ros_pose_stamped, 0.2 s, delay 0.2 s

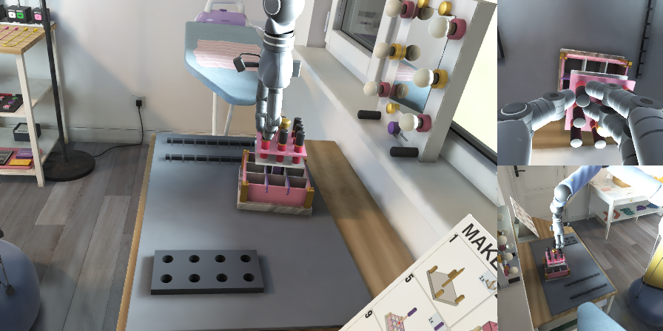R 479 -900 968, 7 2 -100, 74 66 7, 11, tips 0 -18 177, 15 16 178, -15 15 179. Base. Camera -219 -1343 1337, 71 49 -50, 61 -78 11
pose: {position: {x: 0.4790, y: -0.8998, z: 0.9678}, orientation: {x: 0.409, y: 0.912, z: 0.027, w: 0.029}}
gripper: {position: 0.0108}
thumb: {thumb_x: 0.0000, thumb_y: -0.0178, thumb_z: 0.1769}
index: {index_x: 0.0152, index_y: 0.0160, index_z: 0.1780}
middle: {middle_x: -0.0152, middle_y: 0.0149, middle_z: 0.1786}
base: {forward: 0.0000, left: 0.0000, turn_left: 0.000}

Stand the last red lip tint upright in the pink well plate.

pose: {position: {x: 0.4790, y: -0.8997, z: 0.9681}, orientation: {x: 0.409, y: 0.912, z: 0.026, w: 0.029}}
gripper: {position: 0.0155}
thumb: {thumb_x: 0.0000, thumb_y: -0.0195, thumb_z: 0.1764}
index: {index_x: 0.0152, index_y: 0.0181, index_z: 0.1777}
middle: {middle_x: -0.0152, middle_y: 0.0194, middle_z: 0.1784}
